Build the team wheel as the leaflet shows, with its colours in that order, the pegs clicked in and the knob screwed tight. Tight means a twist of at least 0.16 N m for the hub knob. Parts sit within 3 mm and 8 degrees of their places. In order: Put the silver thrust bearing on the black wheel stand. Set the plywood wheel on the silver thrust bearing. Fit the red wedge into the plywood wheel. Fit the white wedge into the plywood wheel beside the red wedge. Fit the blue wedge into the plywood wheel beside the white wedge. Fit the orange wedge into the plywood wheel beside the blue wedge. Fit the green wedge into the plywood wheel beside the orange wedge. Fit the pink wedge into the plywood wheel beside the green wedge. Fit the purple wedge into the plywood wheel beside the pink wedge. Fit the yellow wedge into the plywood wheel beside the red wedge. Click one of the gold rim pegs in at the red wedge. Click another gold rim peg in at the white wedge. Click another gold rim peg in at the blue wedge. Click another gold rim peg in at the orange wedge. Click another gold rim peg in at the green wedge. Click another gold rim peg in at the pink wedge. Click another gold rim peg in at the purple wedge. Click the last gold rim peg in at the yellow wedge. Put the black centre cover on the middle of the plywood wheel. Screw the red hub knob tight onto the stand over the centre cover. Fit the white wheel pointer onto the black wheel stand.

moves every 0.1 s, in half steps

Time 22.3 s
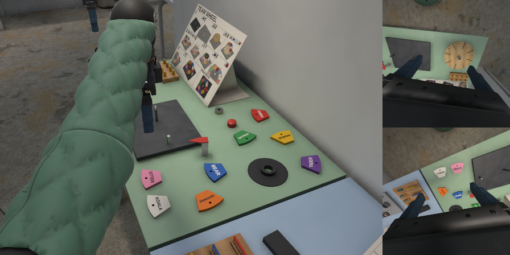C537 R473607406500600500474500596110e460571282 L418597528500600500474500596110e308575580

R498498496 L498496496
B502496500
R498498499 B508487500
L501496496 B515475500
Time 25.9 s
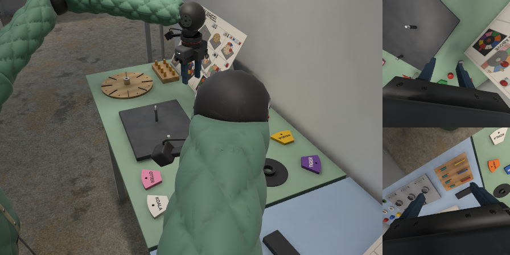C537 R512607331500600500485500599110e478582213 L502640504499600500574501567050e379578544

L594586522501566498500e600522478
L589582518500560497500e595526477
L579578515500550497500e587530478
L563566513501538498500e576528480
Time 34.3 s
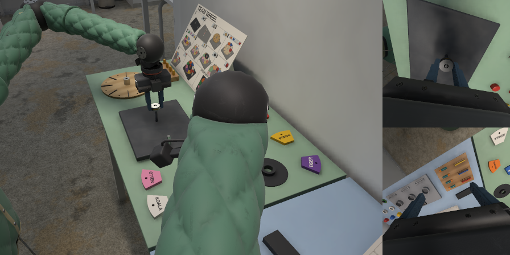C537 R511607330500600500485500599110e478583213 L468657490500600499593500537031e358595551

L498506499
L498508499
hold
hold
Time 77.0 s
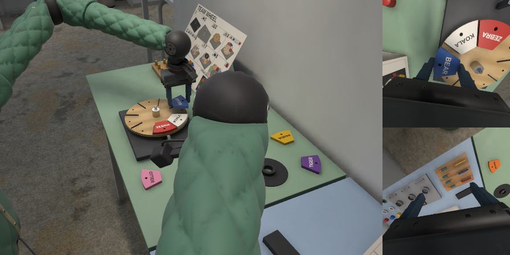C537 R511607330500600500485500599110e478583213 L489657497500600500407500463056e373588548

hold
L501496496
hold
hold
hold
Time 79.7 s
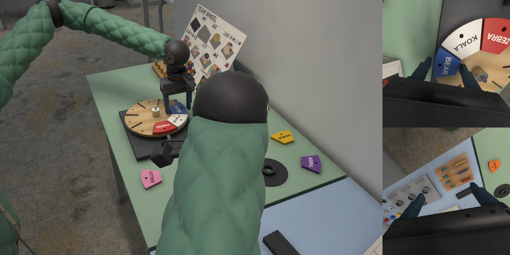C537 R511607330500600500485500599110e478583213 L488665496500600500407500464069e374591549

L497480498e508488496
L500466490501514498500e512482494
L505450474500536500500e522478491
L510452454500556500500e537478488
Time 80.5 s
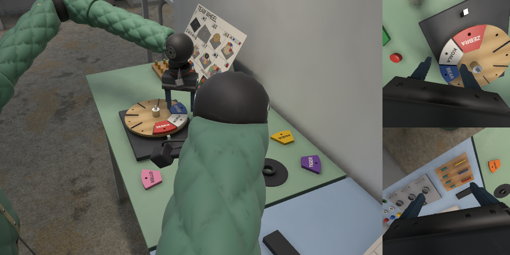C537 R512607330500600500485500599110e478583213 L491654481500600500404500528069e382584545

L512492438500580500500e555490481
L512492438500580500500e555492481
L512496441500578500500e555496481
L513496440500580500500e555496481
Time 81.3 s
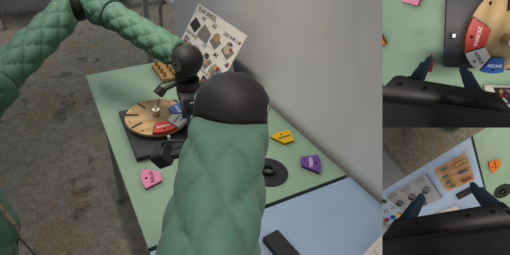C537 R512607330500600500485500599110e478583213 L497652457499600500486500599069e401581538

L511498446498580499500e551506479
L510498447500580500500e553504477
L511496446500580500500e554504476
L510498447500580500500e552506474
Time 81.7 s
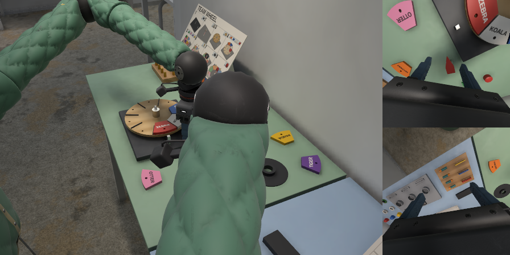C537 R512607330500600500485500599110e478583213 L500653446500600500543500590069e410581534

L510496447500578500500e549506475
L510498447500578500500e549508475
L511498446498580499500e552510472
L512500444498582499500e552512472
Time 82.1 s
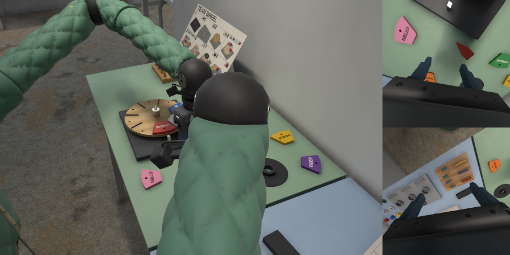C537 R512607330500600500485500599110e477583213 L502653435500600500586500552069e419582528

L511500446500578500500e553514470
L511502443500580500500e555516467
L511502443500580500500e554514466
L512506441498580499500e555518464
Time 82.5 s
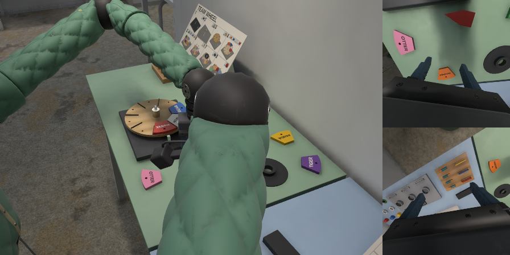C537 R512607330500600500485500599110e478583213 L505653423500600500600500498069e429583522

L513508440498580499500e556520462
L513512440498580499500e556522460
L512518438500580500500e557526458
L511526443500576500500e555534461
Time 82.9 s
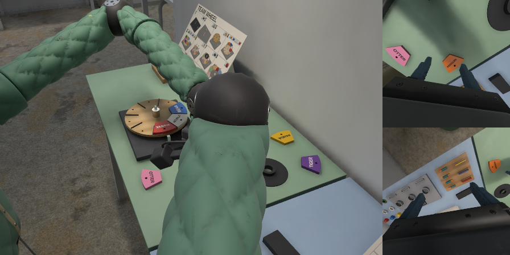C537 R512607330500600500485500599110e478583213 L509656410500600500582500443069e439586515

L510534447500570500500e551534463
L506540462498554499500e539534472
L504540475498534499500
L501532488498518499500
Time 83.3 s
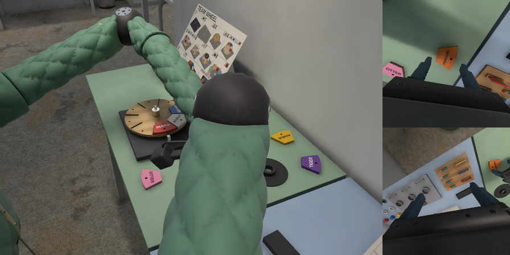C537 R512607330500600500485500599110e478582213 L511665401499600500554500416069e447592509

L500520497
hold
hold
hold
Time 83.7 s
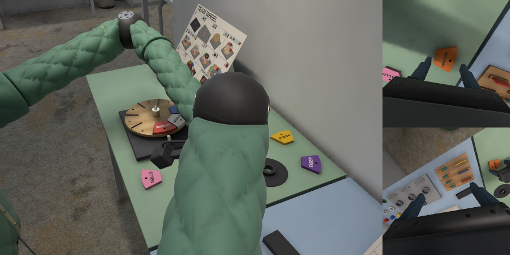C537 R512607330500600500485500599110e478582213 L511668401500600500551500414069e448594509

L497498500
hold
L498500503
hold
hold
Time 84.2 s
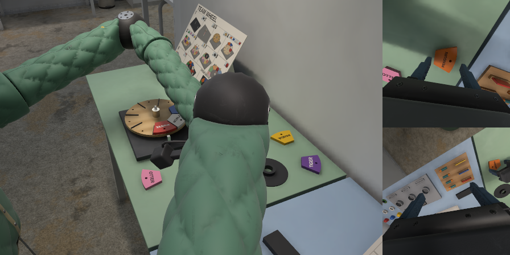C537 R512607330500600500485500599110e478583213 L511668401500600500551500414069e448594509

L496496502
hold
L497498500
L496506502
L496516505
L496528505
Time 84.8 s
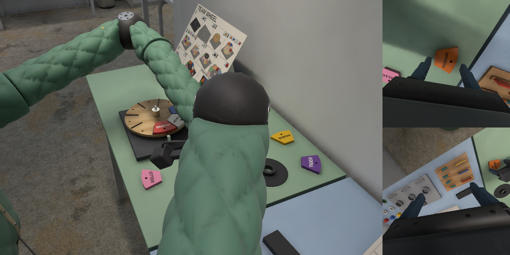C537 R512607330500600500485500599110e478583213 L510670401500600500551500414069e448595510

L498534503
L496524502
L496510502e506508495
L497502500
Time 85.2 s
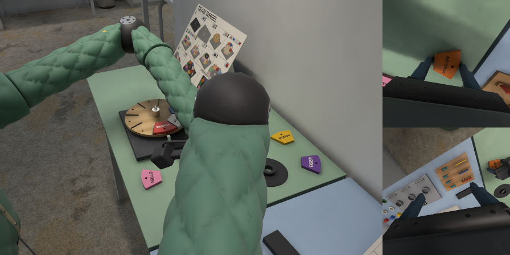C537 R512607330500600500485500599110e478583213 L510675402500600500551500414069e448598510

hold
hold
hold
L499498502501500498460
L499496502501500498460
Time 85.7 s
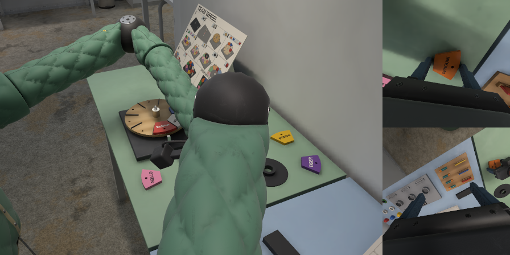C537 R512607330500600500485500599110e478582213 L510675402500600500551500414060e448597509

L497496500500500500460
L497496500500500500490
L496492502500498500490
L496482502500498500490
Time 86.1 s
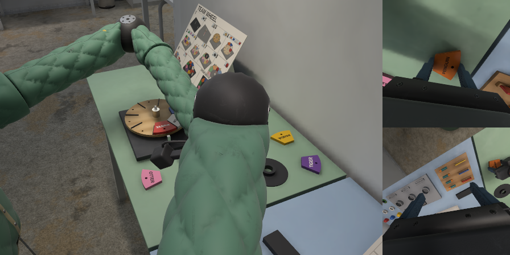C537 R512607330500600500485500599110e478583213 L510674402500600500552500414056e448597509

L497456508500488500500
L495420519500472500500e482462507
L492402544500456500500e463456525
L487406576500444500500e442460544
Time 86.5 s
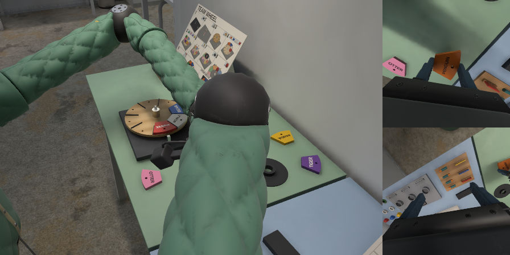C537 R512607330500600500485500599110e478583213 L509659408500600500570500429056e443590512

L484430606500436500500e428478558
L483456625500432500500e418490565
L482478632499428502500e415502566
L479490633500426500500e413508562
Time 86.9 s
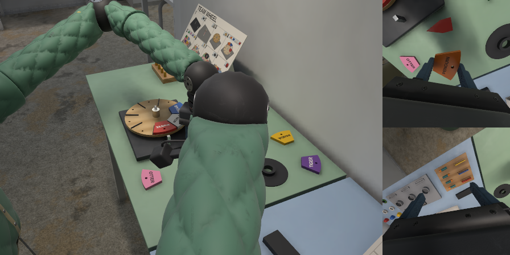C537 R511607330500600500485500599110e478583213 L506651433500600499596500471056e425586526

L474496636500422500500e408514561
L468498634500422500500e408516555
L464498631502422501500e408518551
L458498629502422501500e406522547
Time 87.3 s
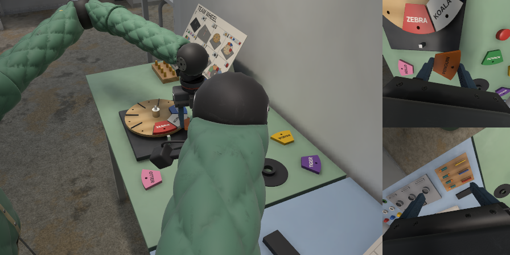C537 R511607330500600500485500599110e477583213 L500651461500600500596500527056e404589539

L453496628502424501500e401522545
L447498626500426500500e400526539
L442498622500430500500e402530533
L438500621502432501500e399532531
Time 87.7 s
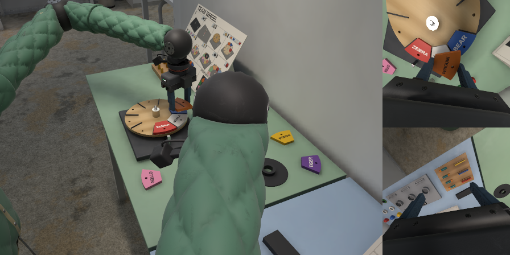C537 R511607330500600500485500599110e478583213 L488651487500600499569500572056e380594548

L440504612502440501500e413532522
L445510602502448501500
L456516585502462501500
L469522557502478501500
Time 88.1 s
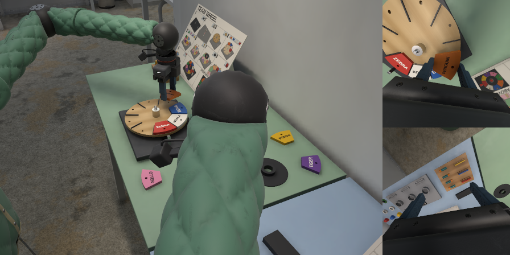C537 R511607331500600500485500599110e478583213 L478654507500600500542500591056e361601552

L481520531500490500500
L492512511
L498504503
L500500497503500500500
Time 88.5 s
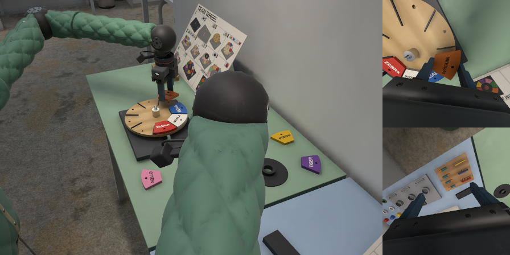C537 R511607330500600500485500599110e478583213 L477658510500600499539501592056e358604553

hold
hold
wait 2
L500494497
L501494496
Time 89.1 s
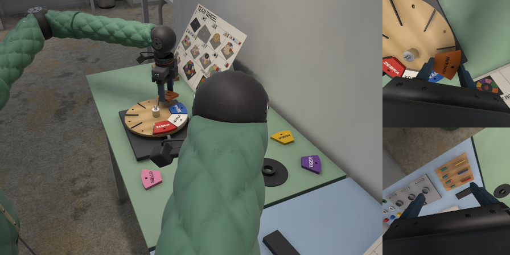C537 R511607331500600500485500599110e478583213 L477658510500600500539500592056e358604553

L499494494
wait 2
L500496497
hold
L500506497
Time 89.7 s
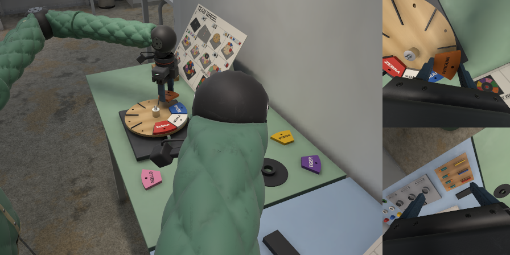C537 R511607331500600500485500599110e478583213 L477657509500600500539500592056e358604553

L498516499
L498522499
L498522499
L498518499
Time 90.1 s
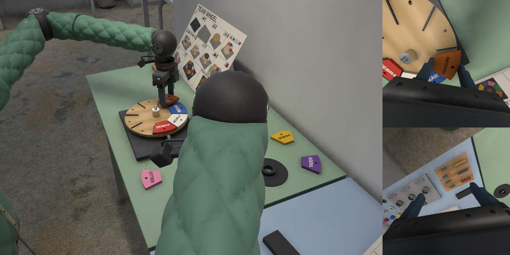C537 R511607331500600500485500599110e478583213 L477662509500600500539500592056e358605553

L500512497e510498500
L498506496e511492498
L496500492
L496496492
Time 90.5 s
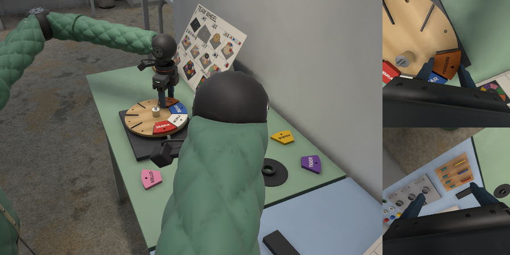C537 R511607331500600500485500599110e478583213 L477664509500600500539500592056e358605553

L496498492
hold
hold
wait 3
L498498499500500500513
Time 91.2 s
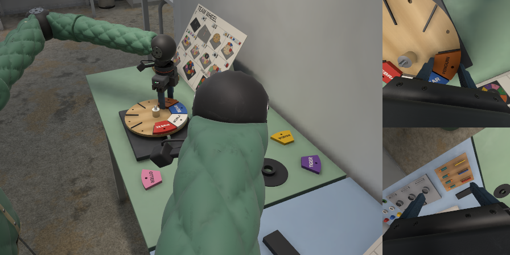C537 R511607331500600500485500599110e478583213 L477665508500600500539500592056e358605553

hold
hold
hold
L500490497
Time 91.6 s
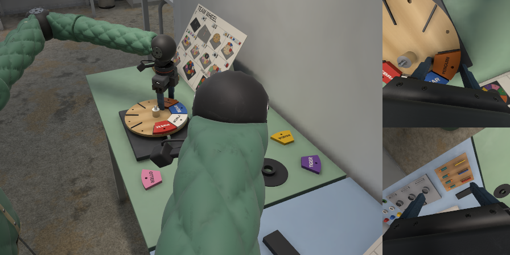C537 R511607331500600500485500599110e478583213 L477665508500600500539500592069e358605553

L500482497
L510468490500496500500
L535454477500484500500
L566454460500472500500
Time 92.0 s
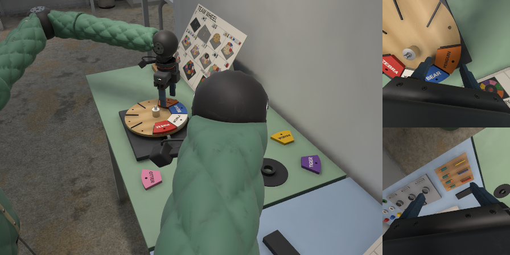C537 R511607331500600500485500599110e478583213 L480659506500600500535500594069e362603552

L595470444500460500500e619454475
L610492435500450500500e637454466
L616502433501444498500e643460458
L612508435501444498500e635472454
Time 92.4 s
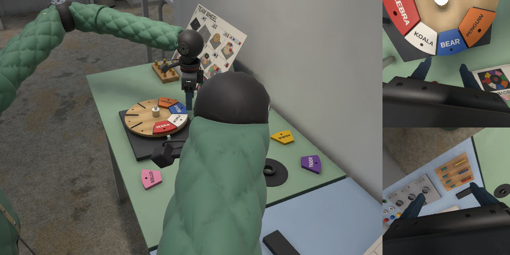C537 R512607330500600500485500599110e478583213 L501657495499600500502500600069e386594546

L614510433500442497500e636480447
L611514434500444497500e632488442
L612516435501446498500e630490435
L608518437501450498500e625496432
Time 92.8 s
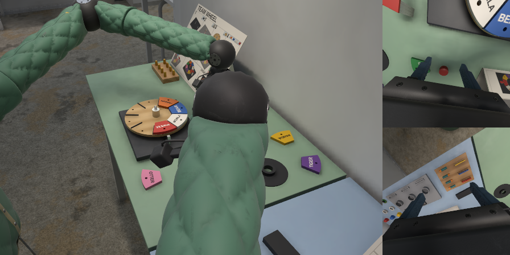C537 R511607330500600500485500599110e478583213 L525660481499600500463499593069e412589535

L598522444500458497500e610504435
L580522455500468497500e592510442
L557522468498480499500
L535518481
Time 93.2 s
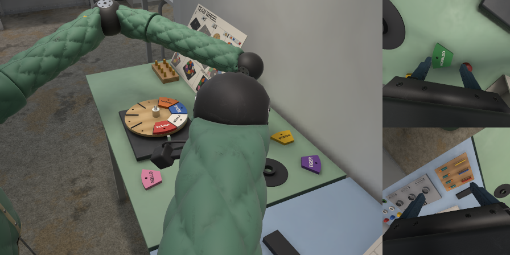C537 R512607330500600500485500599110e477583213 L543665471499600500442499581069e429590524

L513512492500498497500
L503506500
hold
L499498502500500500500
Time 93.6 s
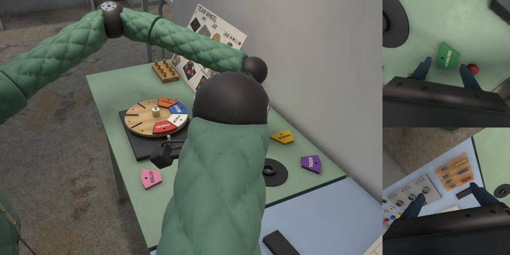C537 R511607330500600500485500599110e477583213 L545667470500600500441500581069e431591523

hold
hold
L497498500
hold
L495498504
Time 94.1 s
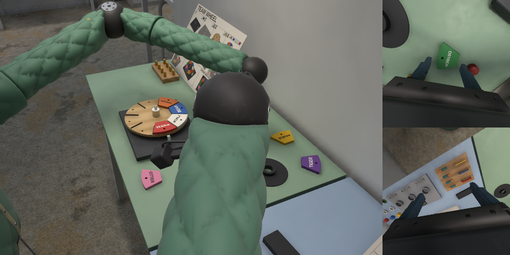C537 R512607330500600500485500599110e477583213 L545667470500600500441500581069e431591523

hold
hold
hold
L496506502
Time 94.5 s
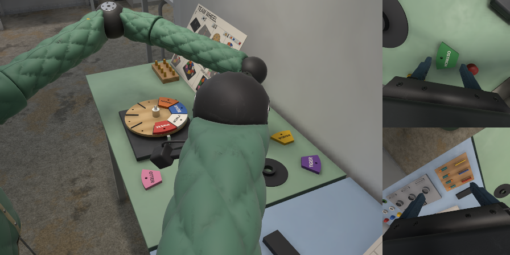C537 R512607330500600500485500599110e477583213 L545668470500600500441500581069e431591523

L493518502
L492528504
L493532502
L494524501500498500500e512514494
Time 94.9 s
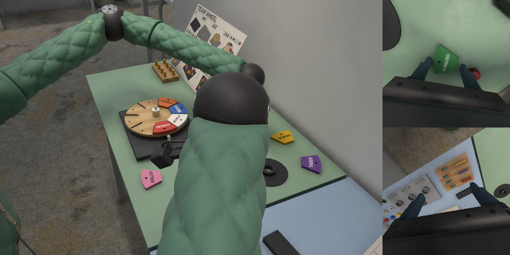C537 R512607330500600500485500599110e477583213 L544674471500600500441500581069e431594524

L497514500
hold
L497500500
hold
hold
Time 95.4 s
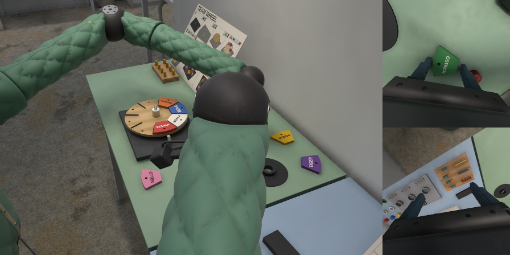C537 R512607330500600500485500599110e477583213 L543675471500600500441500580069e431594524

L497498500500500500460
L497498500500500500460
L497496500500500500460
L499496502500500500460
